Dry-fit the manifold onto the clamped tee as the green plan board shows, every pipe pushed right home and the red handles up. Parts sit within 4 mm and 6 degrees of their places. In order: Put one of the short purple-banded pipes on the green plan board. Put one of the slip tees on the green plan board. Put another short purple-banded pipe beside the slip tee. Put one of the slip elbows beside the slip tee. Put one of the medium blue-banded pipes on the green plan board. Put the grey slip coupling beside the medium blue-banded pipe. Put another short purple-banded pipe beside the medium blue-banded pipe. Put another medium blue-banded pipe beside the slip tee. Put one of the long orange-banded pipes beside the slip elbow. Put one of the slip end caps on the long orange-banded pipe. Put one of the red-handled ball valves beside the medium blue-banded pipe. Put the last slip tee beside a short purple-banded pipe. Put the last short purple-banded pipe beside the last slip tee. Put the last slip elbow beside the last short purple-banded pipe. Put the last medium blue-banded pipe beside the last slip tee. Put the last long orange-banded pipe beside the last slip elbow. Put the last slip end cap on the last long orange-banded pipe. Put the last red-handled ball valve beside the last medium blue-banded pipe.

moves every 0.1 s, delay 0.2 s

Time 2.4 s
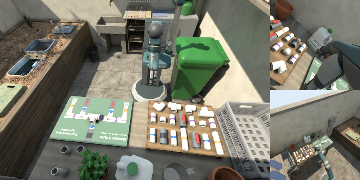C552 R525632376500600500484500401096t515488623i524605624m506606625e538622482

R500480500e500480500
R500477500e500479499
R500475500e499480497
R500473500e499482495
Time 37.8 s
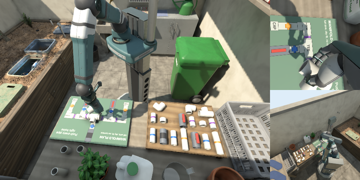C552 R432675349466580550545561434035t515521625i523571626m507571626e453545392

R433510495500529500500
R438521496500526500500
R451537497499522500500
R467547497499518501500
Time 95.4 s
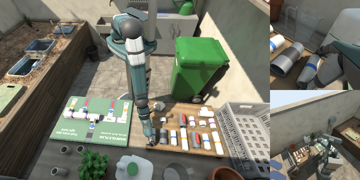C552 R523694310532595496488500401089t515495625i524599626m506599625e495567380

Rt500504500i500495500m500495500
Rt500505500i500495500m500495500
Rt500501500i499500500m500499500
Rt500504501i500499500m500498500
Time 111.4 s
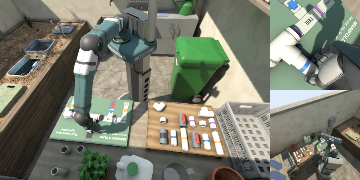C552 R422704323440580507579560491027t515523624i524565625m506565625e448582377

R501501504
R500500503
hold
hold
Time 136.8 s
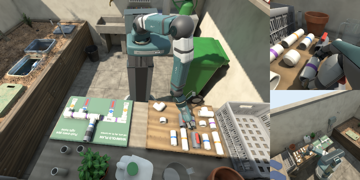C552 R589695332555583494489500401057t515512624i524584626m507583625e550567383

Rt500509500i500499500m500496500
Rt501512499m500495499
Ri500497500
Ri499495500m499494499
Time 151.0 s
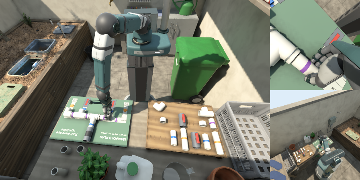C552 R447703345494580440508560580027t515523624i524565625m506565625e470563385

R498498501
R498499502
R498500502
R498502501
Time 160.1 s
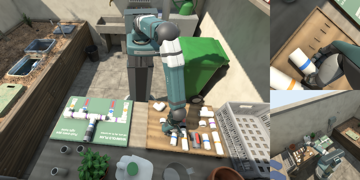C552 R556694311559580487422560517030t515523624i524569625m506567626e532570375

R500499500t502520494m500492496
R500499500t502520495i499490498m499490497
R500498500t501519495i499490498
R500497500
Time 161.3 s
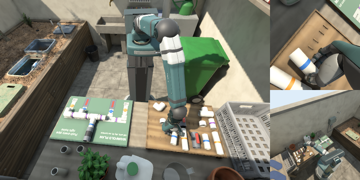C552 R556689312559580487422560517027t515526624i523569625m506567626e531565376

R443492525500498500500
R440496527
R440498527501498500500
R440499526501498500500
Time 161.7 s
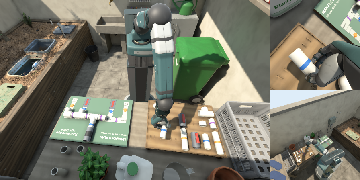C552 R537683320559580487422560516027t515526624i523569625m506567626e521554379

R440499526500498500500
R440499526500498500500
R440498526500497500500
R440499526501497500500
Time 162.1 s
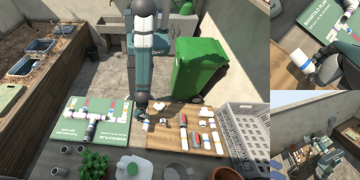C552 R512682331559580489421560514027t515526624i523569625m506567626e506547383

R441499526500497500500
R441499526500498500500
R440499526500498500500
R440499526500497500500
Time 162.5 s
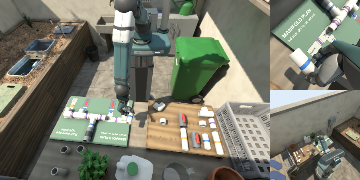C552 R486681342560580492421560510027t515526624i523569625m506567626e490544387

R440499526500497500500
R441499526500497500500
R441499526
R440499526500498500500
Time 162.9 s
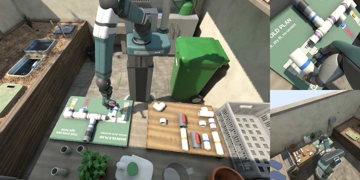C552 R461681353560580494420560507027t515526624i523569625m506567626e475544394

R440499526500497500500
R441499525500497500500
R441499525500498500500
R441502525500498500500
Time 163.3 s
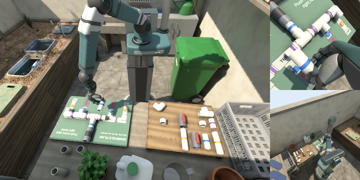C552 R436680363560580496420560505027t515526624i523569625m506567626e461547402

R442507525
R447518522500498501500t500518495m500490496
R456529517
R472537510
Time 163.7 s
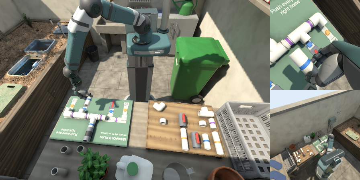C552 R411681374561579499421561503027t515526624i523569625m506567626e448554410

R486538504
R496531500
R500522498
R501511498
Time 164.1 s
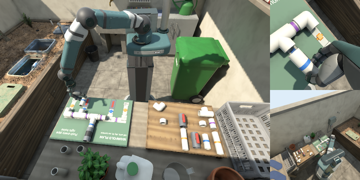C552 R398695379561579499421561502027t514526624i523568625m506567625e439569412

hold
R500500500
R500500500500500500500
hold
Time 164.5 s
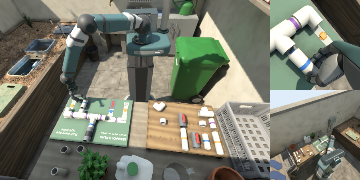C552 R398701379560580499420560501027t514526624i523568625m506567625e438574411

R500500499
R500503496
R500506492
R500506492
R500503494
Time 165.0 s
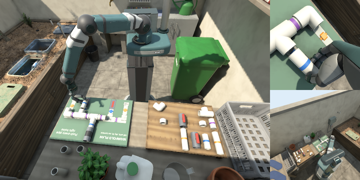C552 R398702378560580499420560501027t514526624i523568625m506567625e438575411

R500500496
R500499497
R499499497
R499500497t502519495
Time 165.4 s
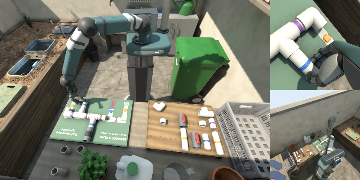C552 R398703375560580499420560501027t514526624i523568625m506567625e438577410

R499500498
R499501498
R500501498
R501500497
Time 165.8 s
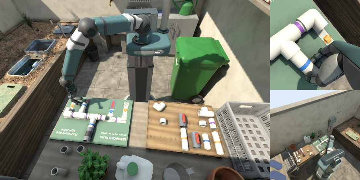C552 R397703374560580499420560501027t514525624i523568625m506567625e439577409

hold
hold
R500500500
hold
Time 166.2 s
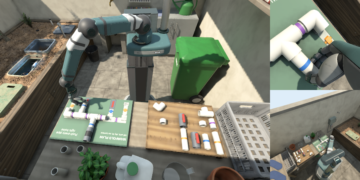C552 R397703373560580499420560501027t514525624i523568625m506567625e439578409

hold
R500500497
R499500494t503519495
R499500493
R499500493
R499500495
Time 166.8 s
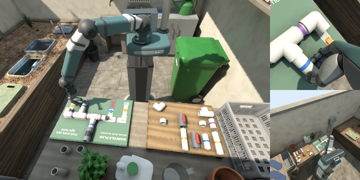C552 R397703372560580499420560501027t514525624i523568625m506567625e439578408

R499500497
hold
R500500499
R500500499
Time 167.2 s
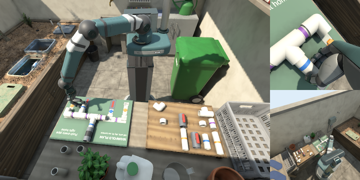C552 R397703370560580499420560501027t514525624i523568625m506566625e439580407

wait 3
Rt502510498i500495499m500495499
Rt499500500i500499500m500499500
Rt500498500i500502500m500502500
Rt500496500i500504500m500504500
Rt500495500i500507500m500508500
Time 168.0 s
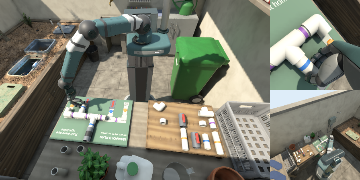C552 R397703370560580499420560501028t514524624i524568625m506567626e439580407

Rt501496500i500505500
Rt501498500m500504500
hold
Rm500502500
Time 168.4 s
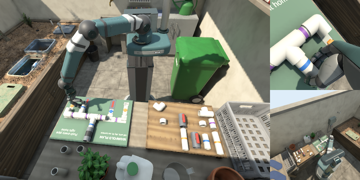C552 R397703370560580499420560501038t514519625i524573625m506572625e439580407

R499499500
R499498500m500503500
R499497500
R498496500m501500500
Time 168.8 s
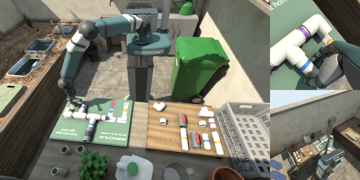C552 R397703370560580499420560501040t515519624i524574625m506574625e439579407

R496493500m500499500
R494489501
R493486503
R495484506
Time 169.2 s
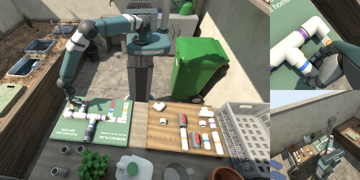C552 R396701370560580499420560501041t515519624i524574625m507575625e439579408

R497482510
R499485509
R500492505
hold
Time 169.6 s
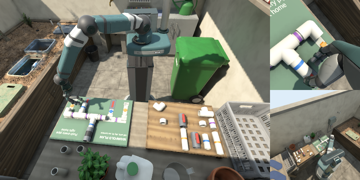C552 R393695372560580499420560502041t515519624i524574625m506575625e439574410

hold
R506493497t500501500
R516486495t500506499i500498499m500498499
R532485489t500501500i501500500m500499500
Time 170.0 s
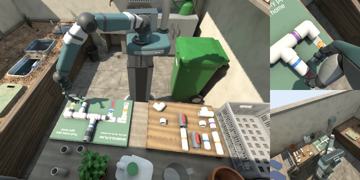C552 R393693373560580499420560501041t515519624i524574625m506575625e439572411

R547488483t500506499i500497499m500497499
R557492480500501500500t500499500i500501500m500501500
R562494478t500504500i499498500m500498500
R564495478t500498501i500500501m500500501
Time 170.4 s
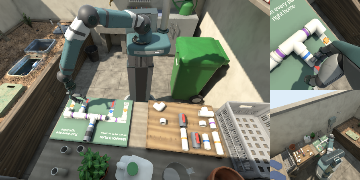C552 R405687369560580499420560501036t515522624i524573625m506573625e445562408

R565496478500501500500
R565496478
R565496477501501499500
R564496477501501499500
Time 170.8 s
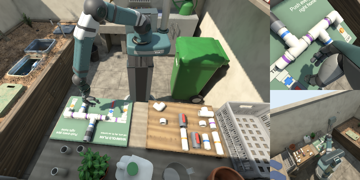C552 R432685360560580498420560502035t515522625i524573625m506572625e458552400

R564496478500502500500
R564496478
R565495478500501500500
R565496478500501500500
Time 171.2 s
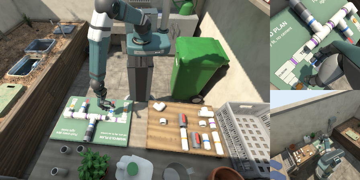C552 R459684351560580497420560504036t515522625i524573626m506573625e473547392

R564496477500501500500
R564496477500501500500
R564496477500502500500
R564496477
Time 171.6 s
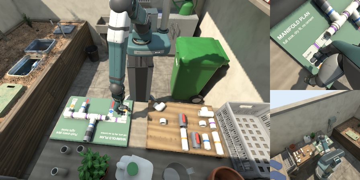C552 R487682342560580496420560505036t515522625i524573626m506573625e490545387

R564496478500501500500
R564495477500501500500
R565495477
R565496478500501500500
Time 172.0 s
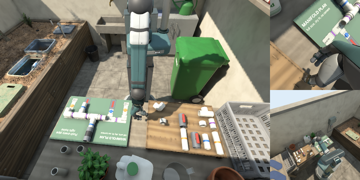C552 R514680332560580495420560507036t515522625i524573626m506573625e507546383

R564496478
R562496478500501500500
R560496479
R553497482
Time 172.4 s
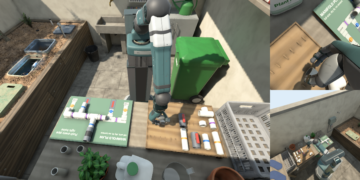C552 R541678323560580494421560508036t515522625i524573626m506573625e523550382

R544497484499501500500
R532498488
R521499492
R510499496
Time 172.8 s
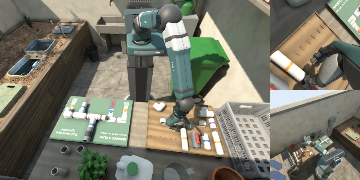C552 R563677315560580494421560509036t515522625i524573626m506573625e534557381

hold
hold
hold
hold
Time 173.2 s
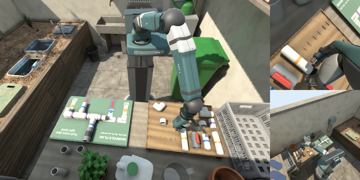C552 R569677313560580493421560509036t515522625i524573626m506573625e537560381

R500514496
R499528493
R499533493
R499528495
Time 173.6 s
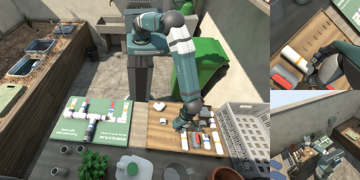C552 R569680312560580493421560509036t515522625i524573626m506573625e537561380

R501520498
R503515500
R504510499500501500500
R504506499500503500500
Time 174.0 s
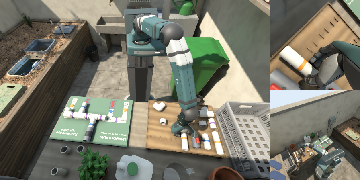C552 R569691311560580493421560509036t515522625i524573626m506573625e538571377

R505503499500506500500
R505501499500507500500
R504502500500506500500
R503503500
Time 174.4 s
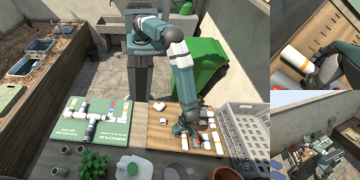C552 R571693310559580490421560514036t515522625i524573626m506572625e540574376

hold
hold
R502502500t500506500i500495500m500495500
hold
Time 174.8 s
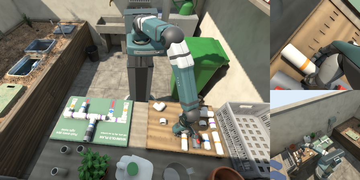C552 R572693310559580488422560517036t515522625i524572625m506572625e540575376

R501501499t500506500i500494500m500495500
Rt500503499i500499500m500499500
Rt501510498i499496499m500497499
Rt502517495i499492498m500494497
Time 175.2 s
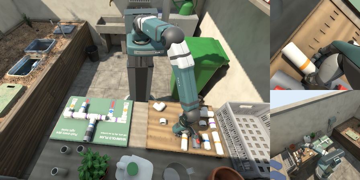C552 R572694310559580488422560517029t515524625i524569626m507568626e540575376

Rt502521494i499489497m499491497
Rm499491497
R500499500t502520494i499488497m499490497
hold
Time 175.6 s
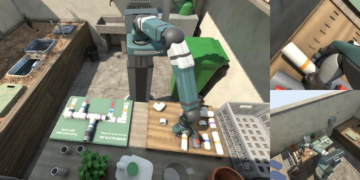C552 R572694310559580487422560517027t515527624i524569626m506568625e540575376

R501498500
R500497500
hold
hold
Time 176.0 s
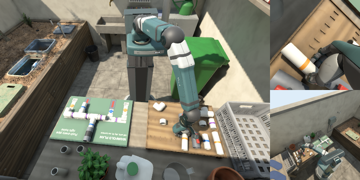C552 R572693310559580487422560517027t515527624i524569626m506568625e540575376

hold
R500490501
R497478502
R485469506
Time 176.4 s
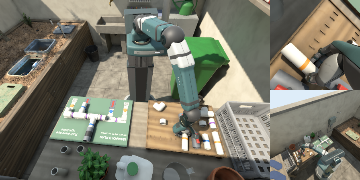C552 R572693310559580488422560517026t515527624i524569626m506568625e540574376

R470468512
R454475518
R444485522500499500500
R439494524500498500500
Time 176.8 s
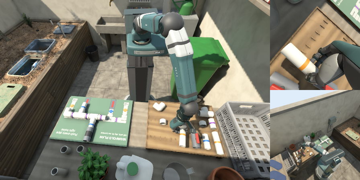C552 R564680313559580487422560517026t515527624i524569626m506568625e536562379

R438498524
R438500525501498500500
R438501525
R438501525501498500500
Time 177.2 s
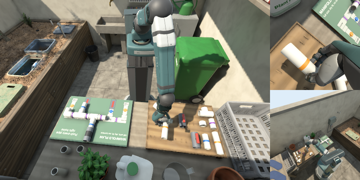C552 R538678323559580488422560515026t515527624i524569626m506568625e523550382

R438501524500498500500
R438501524500498500500
R439501524500498500500
R438500524500498500500
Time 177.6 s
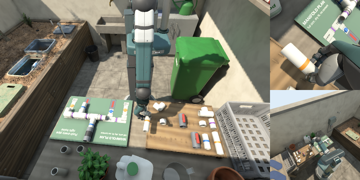C552 R512678333559580490421560513026t515527624i524569626m506568625e509544385

R438500524500498500500
R438501525500498500500
R438501525500498500500
R438501524500498500500
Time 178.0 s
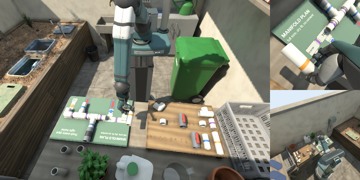C552 R486678343560580492421560511026t515527624i524569626m506568625e493542389

R439501524500498500500
R439501524500498500500
R439500524500498500500
R438500524500498500500
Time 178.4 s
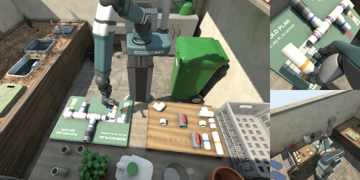C552 R461679353560580494421560508026t515527624i524569626m506568625e477542395

R438500524500498500500
R438501524500498500500
R439501524500498500500
R439501524500498500500
